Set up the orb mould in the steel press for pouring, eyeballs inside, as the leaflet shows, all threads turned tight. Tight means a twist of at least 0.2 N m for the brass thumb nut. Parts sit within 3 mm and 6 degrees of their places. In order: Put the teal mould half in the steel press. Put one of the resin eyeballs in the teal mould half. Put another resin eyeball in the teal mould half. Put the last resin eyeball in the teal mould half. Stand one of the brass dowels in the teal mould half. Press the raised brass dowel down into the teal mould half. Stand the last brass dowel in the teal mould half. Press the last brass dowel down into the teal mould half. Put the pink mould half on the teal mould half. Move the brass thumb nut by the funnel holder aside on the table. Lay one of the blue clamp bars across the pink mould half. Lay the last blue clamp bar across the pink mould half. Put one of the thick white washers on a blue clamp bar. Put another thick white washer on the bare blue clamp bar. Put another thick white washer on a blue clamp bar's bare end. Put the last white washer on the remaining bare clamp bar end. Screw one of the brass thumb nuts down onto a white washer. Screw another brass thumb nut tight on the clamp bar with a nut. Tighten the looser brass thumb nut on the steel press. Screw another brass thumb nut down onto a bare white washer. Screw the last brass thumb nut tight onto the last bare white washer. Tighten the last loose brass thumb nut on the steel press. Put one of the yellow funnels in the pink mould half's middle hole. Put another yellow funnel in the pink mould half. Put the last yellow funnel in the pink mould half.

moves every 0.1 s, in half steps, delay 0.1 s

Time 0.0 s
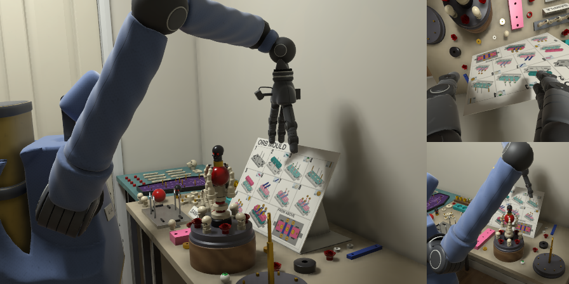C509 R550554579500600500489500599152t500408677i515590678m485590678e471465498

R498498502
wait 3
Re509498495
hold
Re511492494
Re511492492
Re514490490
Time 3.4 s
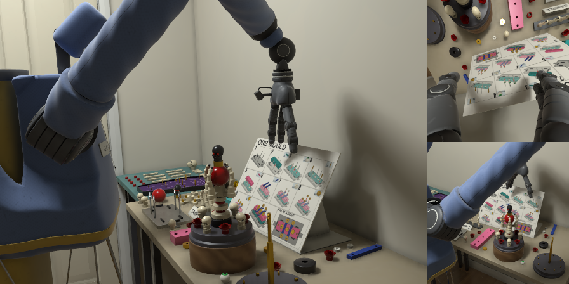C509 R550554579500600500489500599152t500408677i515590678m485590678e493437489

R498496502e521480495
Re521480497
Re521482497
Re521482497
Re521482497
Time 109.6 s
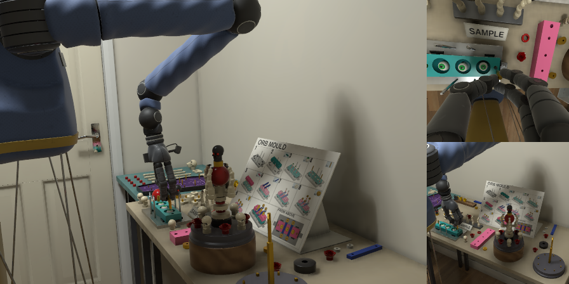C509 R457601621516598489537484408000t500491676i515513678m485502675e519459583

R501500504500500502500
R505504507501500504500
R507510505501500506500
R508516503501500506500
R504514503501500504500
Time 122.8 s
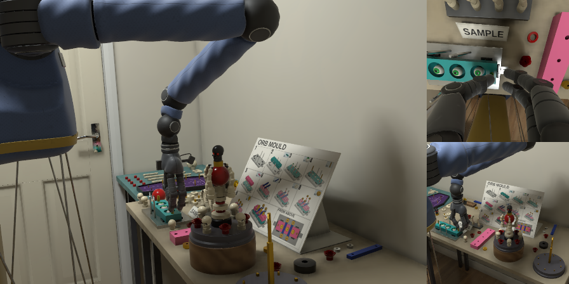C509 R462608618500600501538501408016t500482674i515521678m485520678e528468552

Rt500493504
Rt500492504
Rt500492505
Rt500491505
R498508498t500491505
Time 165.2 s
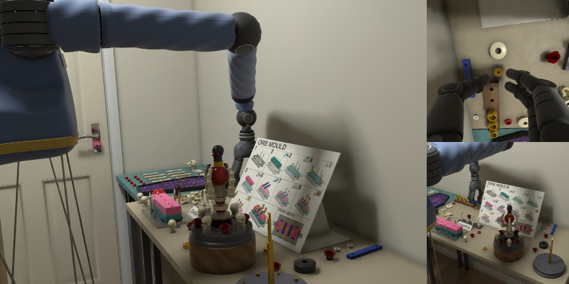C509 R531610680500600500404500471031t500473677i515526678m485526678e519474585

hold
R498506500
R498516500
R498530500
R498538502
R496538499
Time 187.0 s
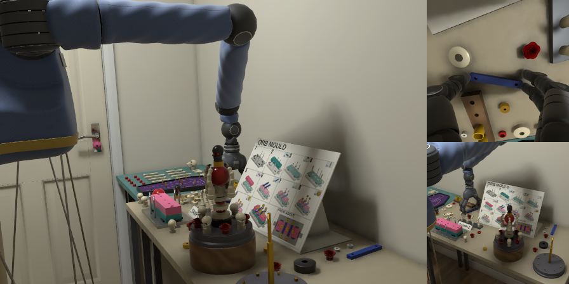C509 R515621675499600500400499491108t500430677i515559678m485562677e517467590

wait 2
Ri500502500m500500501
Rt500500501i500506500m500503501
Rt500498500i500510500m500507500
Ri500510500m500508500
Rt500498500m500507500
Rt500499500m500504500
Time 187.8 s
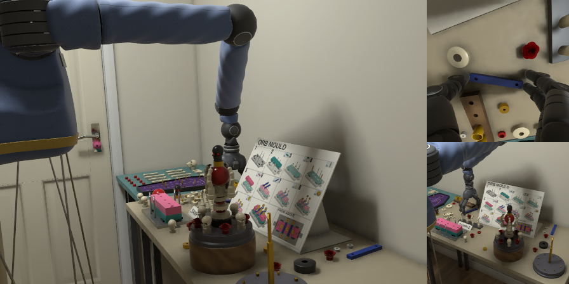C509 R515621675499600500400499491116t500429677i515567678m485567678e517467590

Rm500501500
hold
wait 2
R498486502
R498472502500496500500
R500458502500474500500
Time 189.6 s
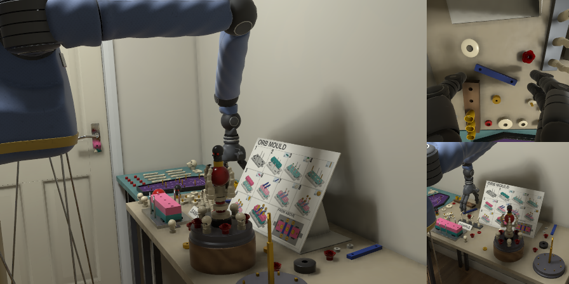C509 R515612675499600500405499468144t500416678i515583679m485582679e517460589

Rt500494499m500507499
hold
hold
R498496502500490500500t500504500i500495500m500495500
R498494502500476500500t500512500i500487500m500487500
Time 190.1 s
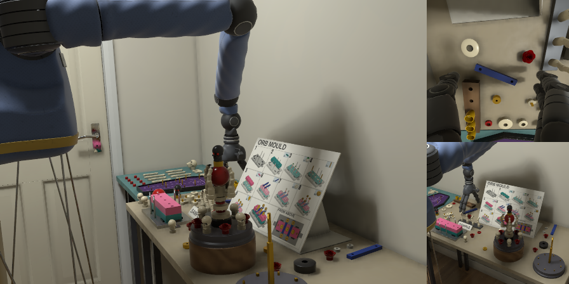C509 R515612676499600500405499469152t500408677i515590678m485591678e517460589

R498488502500456498500t500512500e500506500
R496486501500436498500t500510500i500488500m500489500
R497490506502424500500t500508500i500488500m500489500e494492511
R497492510502420500500t500506500i500488500m500488500e494500513
R497500510500418498500t500506499i500488500m500489500
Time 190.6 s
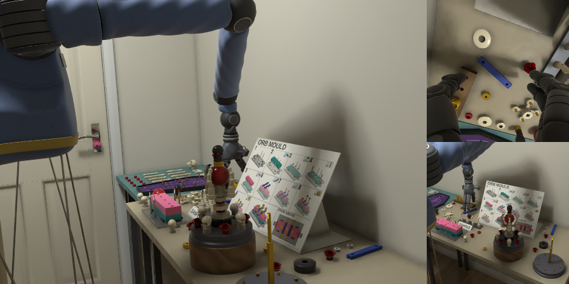C509 R515611676499600500428499430129t500423677i515573678m485574678e516457590

R497508506500420498500t500506499i500488500m500489500
R497510506502428500500t500507500i500488500m500488500e494506513
R498508502502444500500t500508500i500488500m500488500e508530489
R498506500500462500500t500509500i500488500m500488500e510534485
R498502500500478498500t500510500i500488495m500488497e505526493
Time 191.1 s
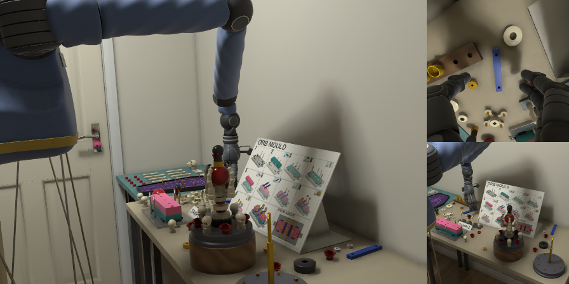C509 R515613678500600500488500401101t500433677i515555678m485557678e515458592

R496502499500490500500t500510500i500488490m500488492
R496498501t500510500i500487484m500488487
R498494502500500500500t500509500i500489486m500488485
Rt500510495i500489491m500489489
Rt500512490i500490497m500489494
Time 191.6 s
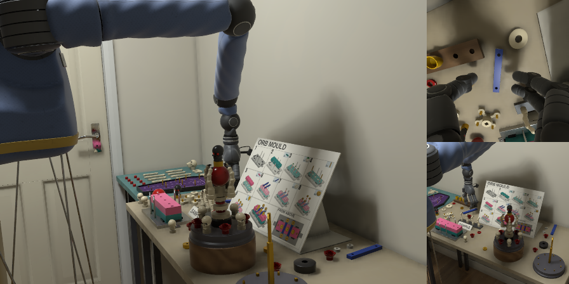C509 R515613677500600500498500400067t500447677i515535663m485537666e516460591

Rt500512485i500494499m500491498
Rt500513486i500495500m500494500
Rt500510491
Rt500508496
Rt500506499m500499500
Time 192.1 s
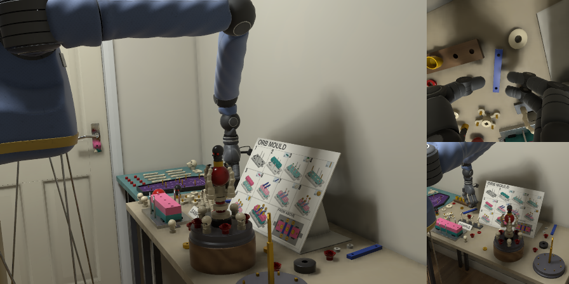C509 R515613677500600500498500400035t500467659i515525660m485525660e516460591

Rt500505500
Rt500501499i500498499m500497499
Rt500502500i500499500m500500499
Ri500501500
Ri500501500m500501500
Rt500501500
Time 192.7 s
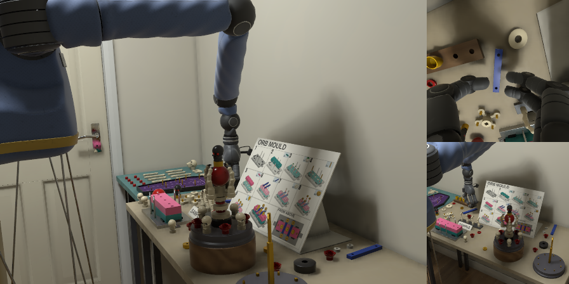C509 R515613677500600500498500400029t500473658i515525660m485524660e516460591

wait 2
R498506502
R498514502
R498528502
R498536502
R498540502
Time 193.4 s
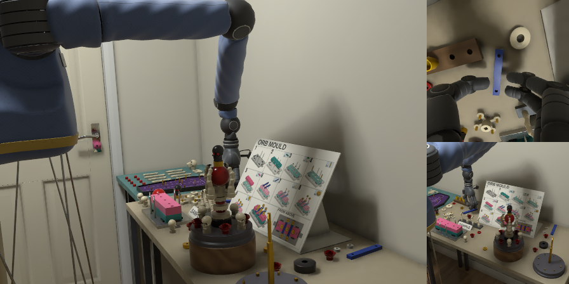C509 R515617677500600500498500400029t500474658i515525660m485524660e516463592

R498538500e500550498
R500528500e503550492
R498522500e501540492
R498512502e500528500
R496508501
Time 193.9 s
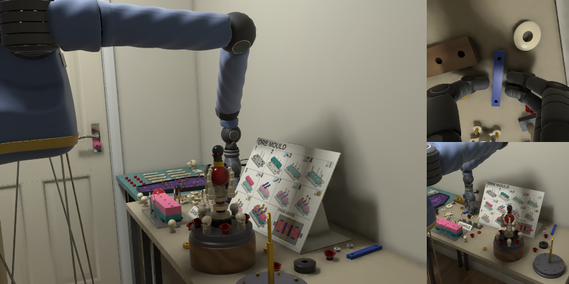C509 R515626677499600500498500400029t500474658i515525660m485524660e516473591

R498502502
Ri500500501
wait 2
Rt500505501i500496501m500496501
hold
Ri500496500m500495500
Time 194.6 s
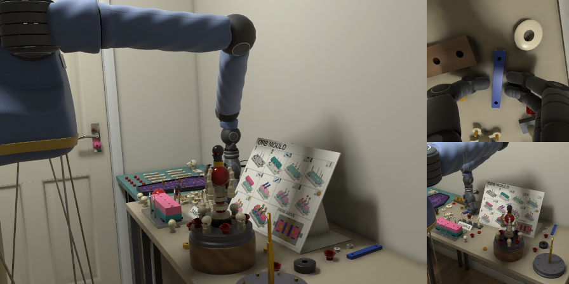C509 R515627677500600500498500400025t500476658i515523660m485523660e516474591

Rt500503500i500495500m500495500
Rt500503500i500495500m500495500
Rm500495500
Rt500498500i500500501m500499500
Rt500506496i500495497m500495497
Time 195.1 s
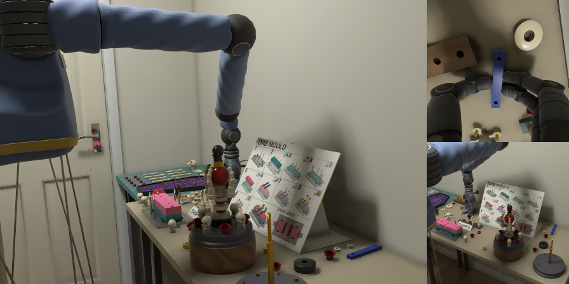C509 R515626678500600500498500400015t500480659i515518660m485517660e516474591

Rt500514492i500489494m500489494
Rt500520487i500484491m500484491
Rt500518489
Rt500519489i500484492m500483492
hold
hold
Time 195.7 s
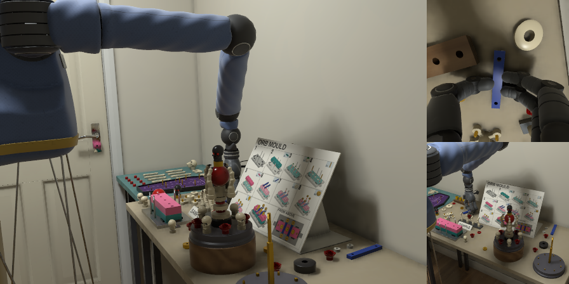C509 R515627678500600500498500400012t500482657i515516659m485516659e516474591

R498492502
R498484502
R498476500
R496470499
R492456499500496500500
R489440494500494500500
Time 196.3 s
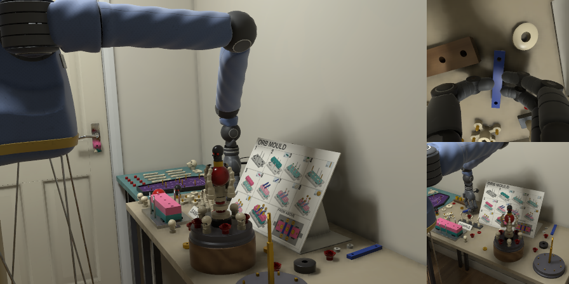C509 R515623677500600500498500400012t500482657i515516659m485516660e517471590

R476430486500490500500
R459432478500488500500
R440436469502486500500
R427444460502486500500e509454471
R414456452500486502500e506458477
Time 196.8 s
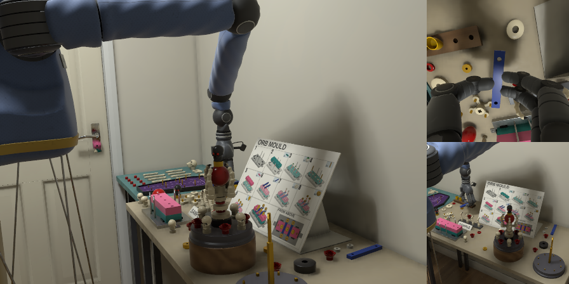C509 R507606673500600501508501400012t500482657i515516659m485516660e519458583

R407466449500486502500
R401476444500484502500
R403480445500484502500
R401486446500484502500
R401492446500484500500e500496498
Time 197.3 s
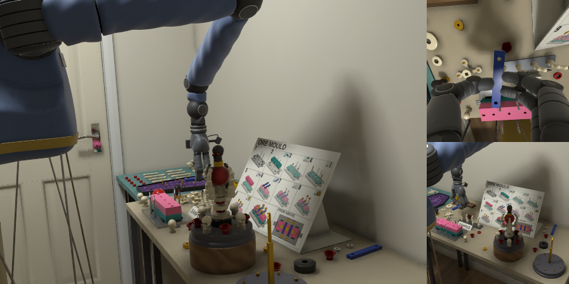C509 R483598659500600503522503402012t500482657i515516659m485516660e520450577

R403496447500484500500e500498502
R409498450500486502500e499504504
R424502458500488502500e499508508
R438506466500490502500
R457508477
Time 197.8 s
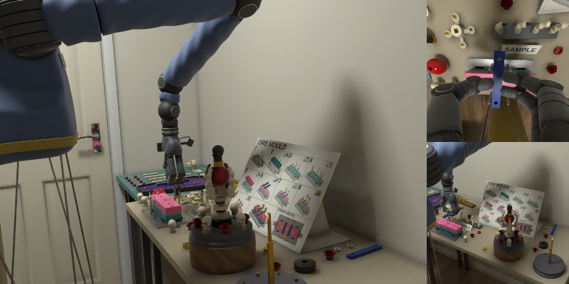C509 R459598645500600504534504406012t500482657i515516659m485516660e520449579

R474508488498496502500
R488504496
hold
R498498500
hold
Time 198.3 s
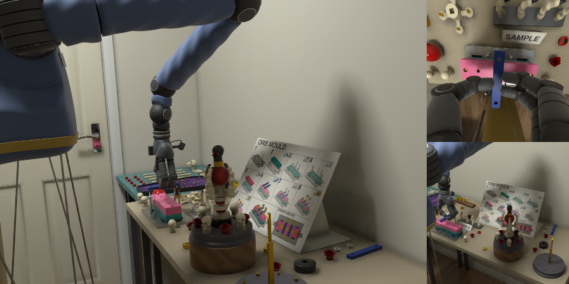C509 R453600642498600503538503407012t500482657i515516659m485516660e520452581

hold
Ri500484492m500483490
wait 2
R501498496
R504498488
R507500479
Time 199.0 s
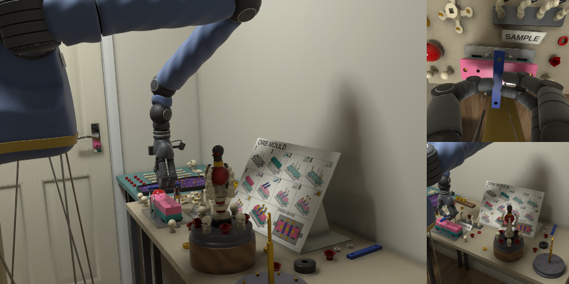C509 R453600641498600503538503407011t500482658i515516659m485516659e520452580

R508504475
R505508481
R504510488
R501508496
R498506500
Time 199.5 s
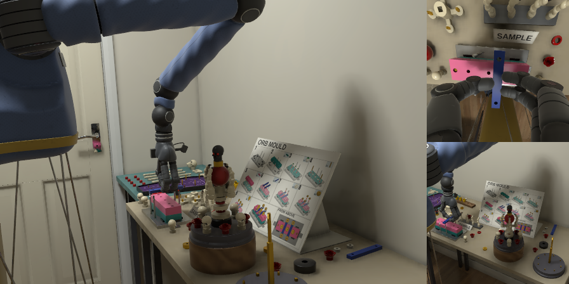C509 R456602636498600503538503407011t500482658i515516659m485516659e522453575

hold
hold
hold
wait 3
R496500501500500502500
hold
